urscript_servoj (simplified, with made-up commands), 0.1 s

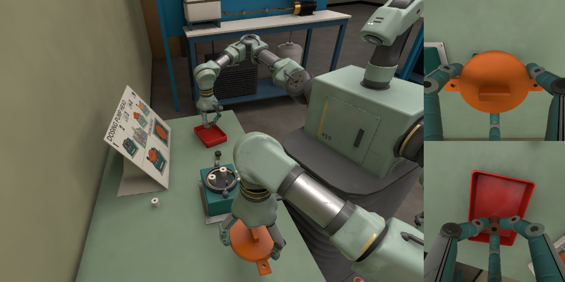R joints 42 104 -49 119 -113 95 -169, 284 -517 76, 0 0 -100, 94 -35 0, 20, tips 0 -18 147, 16 9 146, -16 10 146. L joints 96 24 -79 98 -128 129 131, 485 86 171, 0 1 -100, -21 98 1, 106, tips 0 61 148, 53 -30 147, -53 -29 147. Torso joints 297. Base. Camera 679 316 669, -35 -72 -60, -88 48 -7
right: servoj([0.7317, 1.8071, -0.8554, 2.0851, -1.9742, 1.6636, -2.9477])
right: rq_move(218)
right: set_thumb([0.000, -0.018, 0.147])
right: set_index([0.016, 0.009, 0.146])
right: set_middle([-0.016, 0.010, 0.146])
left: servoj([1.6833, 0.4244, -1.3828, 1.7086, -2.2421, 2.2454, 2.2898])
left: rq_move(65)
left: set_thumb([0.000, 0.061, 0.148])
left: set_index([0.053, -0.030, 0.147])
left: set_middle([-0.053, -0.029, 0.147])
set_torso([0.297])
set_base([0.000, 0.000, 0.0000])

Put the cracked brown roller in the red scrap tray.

right: servoj([0.7300, 1.8026, -0.8606, 2.0862, -1.9779, 1.6575, -2.9410])
right: rq_move(246)
right: set_thumb([0.000, -0.014, 0.145])
right: set_index([0.012, 0.006, 0.145])
right: set_middle([-0.012, 0.007, 0.145])
left: rq_move(92)
left: set_thumb([0.000, 0.055, 0.148])
left: set_index([0.035, -0.025, 0.147])
left: set_middle([-0.036, -0.023, 0.147])
set_base([0.000, 0.000, 0.0003])
